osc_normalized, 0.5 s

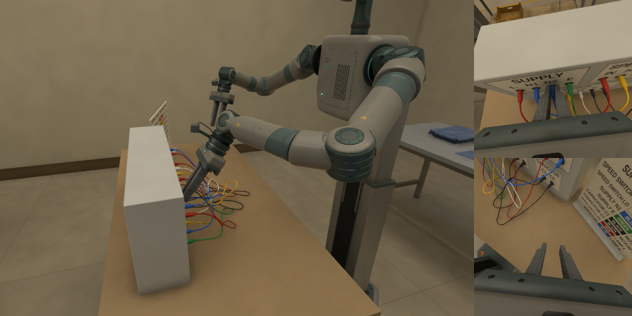R 493 -420 244, 30 18 -94, 50 -87 -1, 34. L 741 166 207, 57 1 -82, 0 -100 -1, 12. Base. Camera 826 901 646, -30 -87 -40, -95 32 1

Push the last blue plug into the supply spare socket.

[0.000, 0.000, 0.000, 0.000, 0.000, 0.000, 0.47, -0.003, -0.001, 0.000, 0.000, 0.000, 0.000, 0.99, 0.002, 0.000, -0.001]
